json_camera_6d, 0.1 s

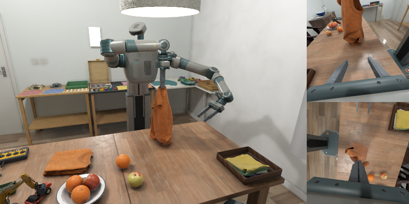R 59 -107 1242, -1 95 32, 29 31 -91, 2. L 370 120 1430, -78 62 -5, -29 -30 91, 80. Base. Camera 712, 0 -95 -32
{"right": {"position": [0.059, -0.107, 1.242], "rotation": [0.956, -0.086, 0.280, 0.293, 0.306, -0.906], "gripper": 0.002}, "left": {"position": [0.370, 0.120, 1.430], "rotation": [-0.547, -0.727, -0.416, -0.295, -0.298, 0.908], "gripper": 0.080}, "base": [0.000, 0.000, 0.000]}

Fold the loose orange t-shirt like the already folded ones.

{"right": {"position": [0.060, -0.113, 1.240], "rotation": [0.956, -0.087, 0.281, 0.294, 0.306, -0.905], "gripper": 0.000}, "left": {"position": [0.370, 0.113, 1.428], "rotation": [-0.547, -0.727, -0.416, -0.295, -0.298, 0.908], "gripper": 0.080}, "base": [0.000, 0.000, 0.000]}
